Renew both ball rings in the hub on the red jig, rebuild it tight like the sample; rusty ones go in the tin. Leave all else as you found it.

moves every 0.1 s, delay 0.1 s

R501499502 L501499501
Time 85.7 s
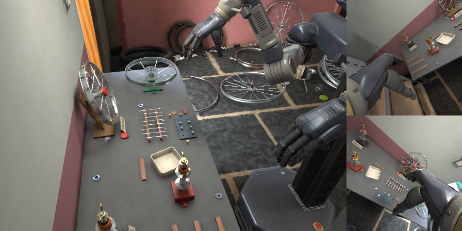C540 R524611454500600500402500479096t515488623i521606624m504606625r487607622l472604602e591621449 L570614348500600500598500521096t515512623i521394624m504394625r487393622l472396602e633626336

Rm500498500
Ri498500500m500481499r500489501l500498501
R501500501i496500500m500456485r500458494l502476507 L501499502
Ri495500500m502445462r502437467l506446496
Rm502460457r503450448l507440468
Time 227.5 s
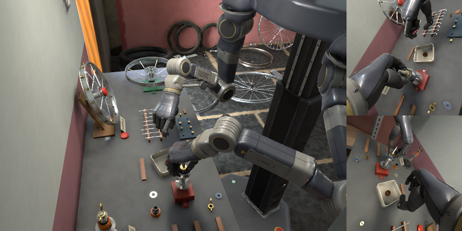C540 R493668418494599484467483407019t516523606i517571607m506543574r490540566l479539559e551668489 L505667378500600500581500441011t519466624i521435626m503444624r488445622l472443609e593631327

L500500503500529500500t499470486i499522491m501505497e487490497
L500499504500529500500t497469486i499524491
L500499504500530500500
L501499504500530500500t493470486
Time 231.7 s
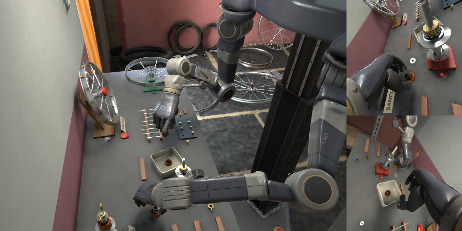C540 R493668419494599484467483407019t516523606i517571607m506543574r490540566l479539559e551668489 L484692360500600500565500424040t515481624i521425626m504426625r488425622l472424609e575633335

L500517502
L500512501
L501506500
hold
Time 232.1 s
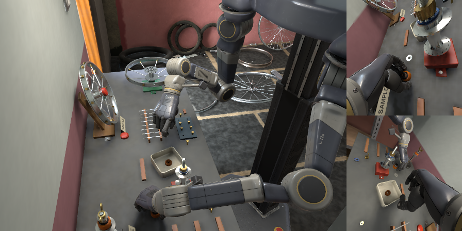C540 R493668419494599484467483407019t516523606i517571607m506543574r490540566l479539559e551668489 L484699360500600500565500424040t515481624i521426626m504426625r488425622l472424609e574635337

hold
L501500501t500492500i500509500m500507500r500508500l500507500
Lt500498500i500502500m500501500r500506500l500506500
Lt500493499i500504499m500501500r500505500l500505500
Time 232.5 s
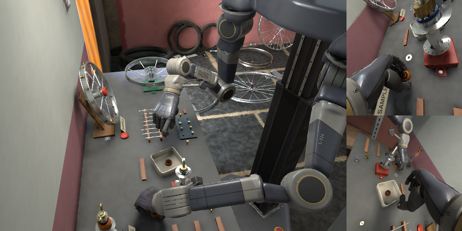C540 R493668419494598484467483407019t516523606i517571607m506543574r490540566l479539559e551668489 L484698360500600500565500424032t515476624i521429626m504430625r488431622l472429609e574635337

Lt501489498i500506498m500502499r500504500l501504500
Lt501488498i500507499m500504500
Lm500504499
L501498500i500506499l500502500
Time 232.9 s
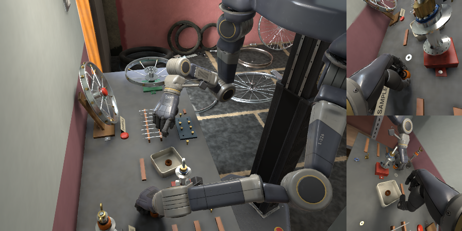C540 R493668419494599484467483407019t516523606i517571607m506543574r490540566l479539559e551668489 L484699360500600500565500424026t516472624i521431625m504430625r488435622l473432609e574635337

L501496500t500492498i500507499m500504499r500502500
L501491500l500502500
L501487501t500491498
L501485501
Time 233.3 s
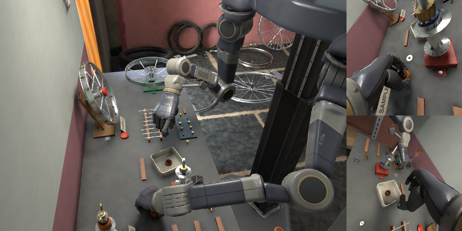C540 R493668419494599484467483407019t516523606i517571607m506543574r490540566l479539559e551668489 L484696360500600500565500424026t515472624i521432625m504430625r488436622l473434610e575634336

L501485501
L500488501
hold
hold
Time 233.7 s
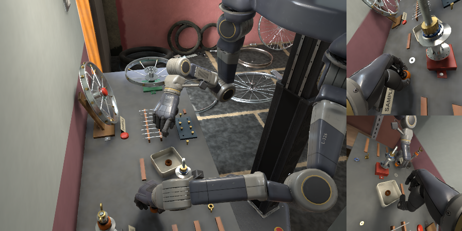C540 R493668419494599484467483407019t516523606i517571607m506543574r490540566l479539559e551668489 L484691360500600500565500424026t515472624i521432625m504430625r488437622l473435609e575632335

hold
L501491501
L502481501e500491494
L503470501500499500500e502486490
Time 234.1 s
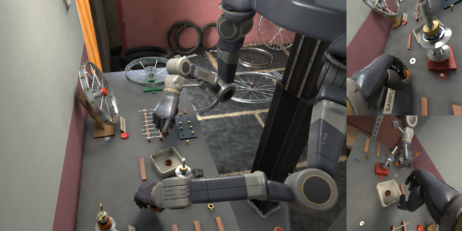C540 R493668419494599484467483407019t516523606i517571607m506543574r490540566l479539559e551668489 L484687360500600500565500424026t515472624i521432625m504430625r488437622l473435609e575631333

L504461502e503484489
L506456505500498500500e504483489
L509455508500496500500e506484489
L513456511500494500500e509486489
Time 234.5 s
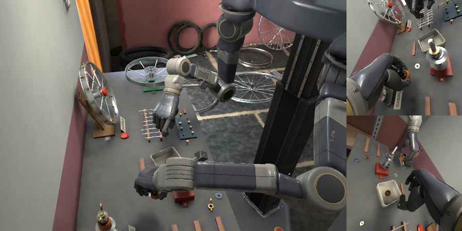C540 R493668419494599484467483407019t516523606i517571607m506543574r490540566l479539559e551668489 L486669362500600500568500426026t515472624i521432625m504430625r488437622l473435610e577624328

L518459515500492500500e512486488
L524465521500490500500e516488489
L529473525500488500500t502490497e519491490
L531479527501487500500e517493492
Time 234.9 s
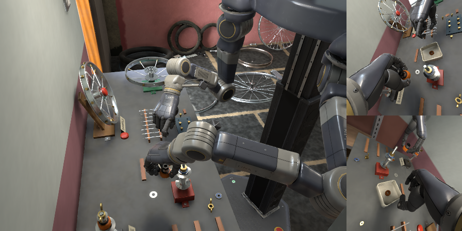C540 R493668419494599484467483407019t516523606i517571607m506543574r490540566l479539559e551668489 L498653372499600500579500439025t515472624i521431626m504430625r488437622l473435609e585619323

L530484526501487499500
L523493520500490499500
L514500514500493499500
L507501507
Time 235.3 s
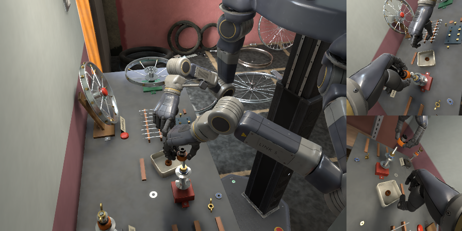C540 R493668419494599484467483407019t516523606i517571607m506543574r490540566l479539559e550668489 L506651379500600500587500451025t516472624i521431626m504430625r488437622l473435610e589618322

Lt500491498i499507498
hold
hold
L501507500502500501500
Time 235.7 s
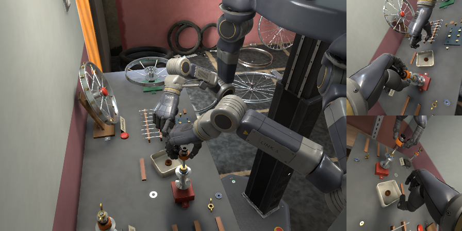C540 R493668419494599484467483407019t516523606i517571607m506543574r490540566l479539559e550668489 L506651379501600500587500451026t515472624i521432625m504431625r488437622l473435609e590618322

L501515500503500501500
L501514500502500501500
L500509500
L500506500
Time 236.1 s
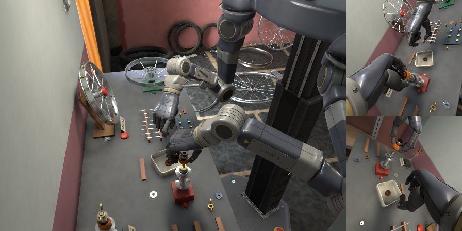C540 R493668419494599484467483407019t516523606i517571607m506543574r490540566l479539559e551668489 L506657379499600503587502451026t515472624i521432625m504431625r488437622l473435609e592623323

L501503501
L501501501
L501501501
hold
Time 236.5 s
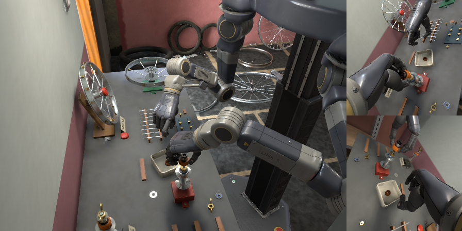C540 R493668419494599484467483407019t516523606i517571607m506543574r490540566l479539559e551668489 L506658379499600503587502451026t515472624i521432625m504431625r488437622l473435609e593623323

L501501501
hold
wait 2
L500500501
L500501501
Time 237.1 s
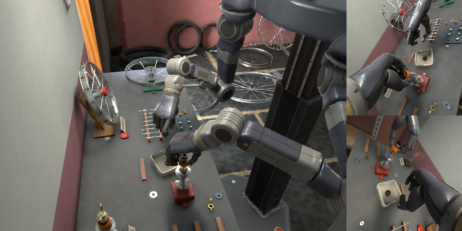C540 R493668419494599484467483407019t516523606i517571607m506543574r490540566l479539559e551668489 L506658379499600503587502451026t515472624i521432625m504431625r488437622l473435609e593624323

L500503501
L500505501e501500500
L501506501e501500500
L501506501
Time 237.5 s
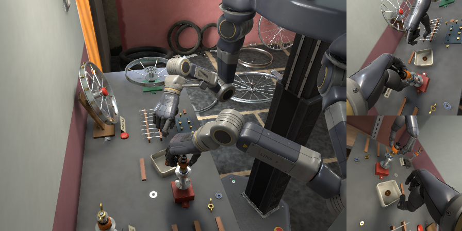C540 R493668419494599484467483407019t516523606i517571607m506543574r490540566l479539559e551668489 L506660379499600503587502451026t515472624i521432625m504431625r488437622l473435609e593624323

L501504501
hold
hold
hold
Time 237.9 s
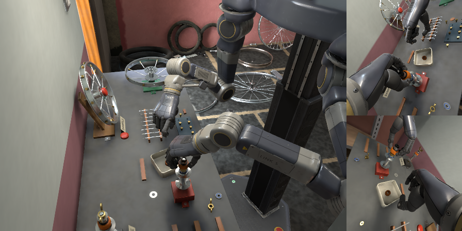C540 R493668419494599484467483407019t516523606i517571607m506543574r490540566l479539559e551668489 L506662379499600503587502451026t515472624i521432625m504431625r488437622l473435609e593625324

L501505501
L501511501
L501511501
L501508500
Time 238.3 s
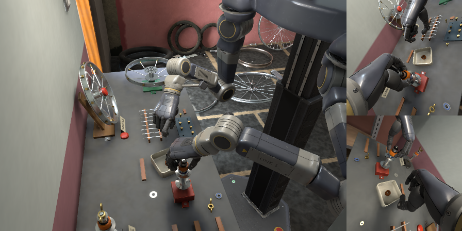C540 R493668419494599484467483407019t516523606i517571607m506543574r490540566l479539559e551668489 L506665380499600503587502450026t515472624i521432625m504431625r488437622l473435610e594627324

L501504500
L501501501
hold
hold
Lt500495499i500503500m500501500
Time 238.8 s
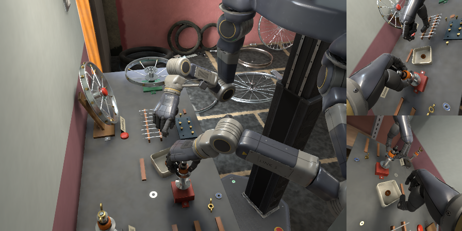C540 R493668419494599484467483407019t516523606i517571607m506543574r490540566l479539559e551668489 L506666379499600503587502451026t515472624i521432625m504431625r488437622l473435609e595627325

Lt501500500i500501500m500501500
Lt500502500i500499500m500499500r500498500l500498500
Lt500503500i500497500m500497500r500497500l500497500
Lt500503500i500496500m500496500r500495500l500495500
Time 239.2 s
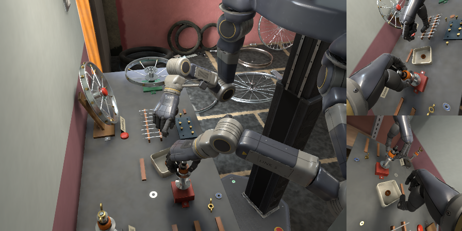C540 R493668419494599484467483407019t516523606i517571607m506543574r490540566l479539559e551668489 L506666379499600503587502451030t515475624i521430625m504429625r488435622l473433610e594627325

Lt500508500i500492500m500492500r500488500l500488500
Lt500508500m500494500r500488500l500488500
hold
Lt500503500
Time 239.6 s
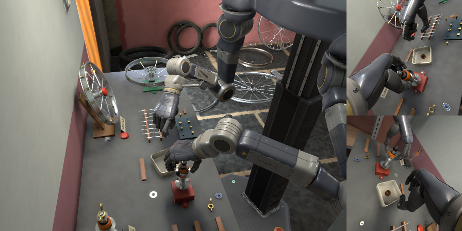C540 R493668419494599484467483407019t516523606i517571607m506543574r490540566l479539559e551668489 L506666379499600503587502451046t515483624i521422626m503422625r488422622l473420610e595627325

hold
L501496501
L501490501
L499486499
L497484495
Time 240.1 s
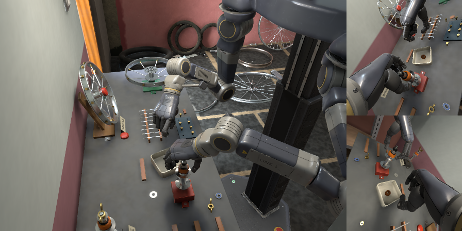C540 R493668419494599484467483407019t516523606i517571607m506543574r490540566l479539559e551668489 L506663379499600503587502451046t515484624i521422626m503422625r488422622l473420610e594626324

L496488492499500500500t500491500i500509500m501509500r500509500l500507500
L494494490498500499500t500488500i500512500m501512500r500512500l500510500
L494499490t500496500i500502500m500501500r500506500l500506500
L494499491499500500500t501482495i500509497m500504498r500505500l500506500e497494498
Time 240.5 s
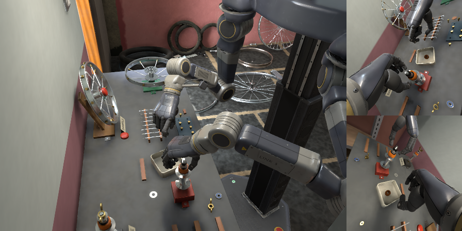C540 R493668419494599484467483407019t516523606i517571607m506543574r490540566l479539559e551668489 L503660375500600501587500450029t515475624i521431626m504431626r488431622l473428610e592623323

L502499497t500498501i500504500m500504500
L516500506499500500500t500500501m500505500
L524500519t500504502i500498501m500499501
L522499532t502482494i500509497m500504498r500505500l500505500
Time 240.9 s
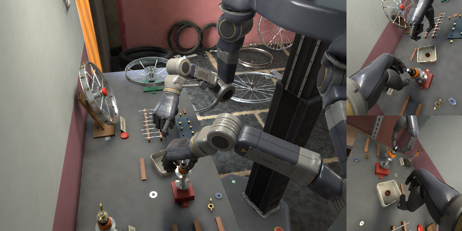C540 R493668419494599484467483407019t516523606i517571607m506543574r490540566l479539559e551668489 L506660375499600500587500451023t515471624i520431626m504434625r488434622l473432610e595623323

L512500534t500501500i501507499m500501500r500500499l500500499
L497500525t499505501m501507499r500499500
L486501507r501501499l500498500e483496502
L477500484i500498500m500500501e490493500
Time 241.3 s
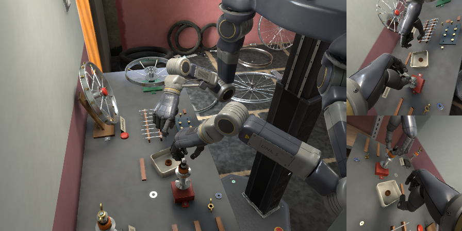C540 R493668419494598484467483407019t516523606i517571607m506543574r490540566l479539559e551668489 L507660386500600500587500451020t515471624i521436625m504435625r488434622l473432609e589623324

L480500470m500499500e500495498
L492500468
L504499475
L518500497t497496499
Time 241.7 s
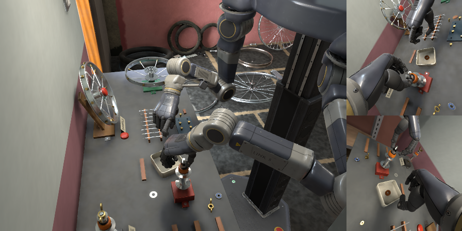C540 R493668419494598484467483407019t516523606i517571607m506543574r490540566l479539559e551668489 L502660375500600500587500451024t516474625i521435625m504434625r488434622l473432609e592622323

L524500517t499499500
L522499533
L513500535t501500500i500507499e489500502
L499500526m500506499
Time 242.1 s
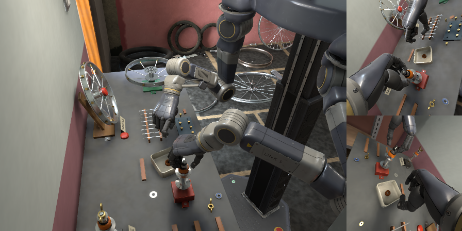C540 R493668419494599484467483407019t516523606i517571607m506543574r490540566l479539559e551668489 L510660384500600500587500451023t515472624i521434625m504433626r487432622l473432609e593624323

L485500506i500501500
L476500484
L480500471i500499500
L492499468t499500500
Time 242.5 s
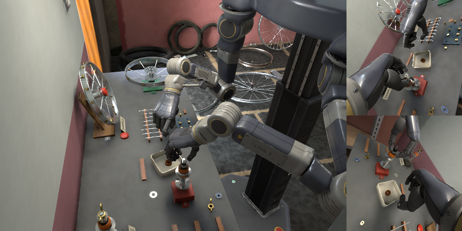C540 R493668419494598484467483407019t516523606i517571607m506543574r490540566l479539559e551668489 L503660382501600501587500450023t520473625i521435625m504435626r488434622l473432609e588623324

L505499475
L518500496t496496499e518500496
L524500517t499499500
L522499533i500501500
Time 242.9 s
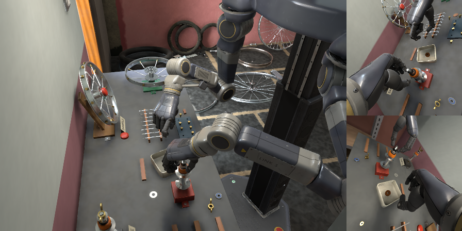C540 R493668418494599484467483407019t516523606i517571607m506543574r490540566l479539559e551668489 L506660375499600500587501451024t515472624i520430626m504435626r488434622l473432609e595623323

L513500535i501507499
L499500527
L485500506i500501500
L477500483e489494500
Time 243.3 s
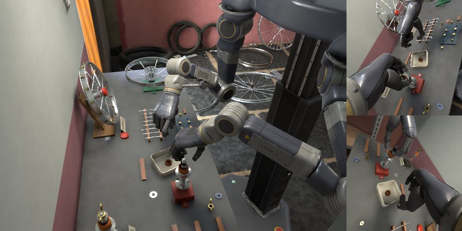C540 R493668419494598484467483407019t516523606i517571607m506543574r490540566l479539559e551668489 L507660386500600500587500451022t514472624i521435625m504435626r488434622l473432609e589624324

L480500471e500493497
L492500468
L504499476
L519500497
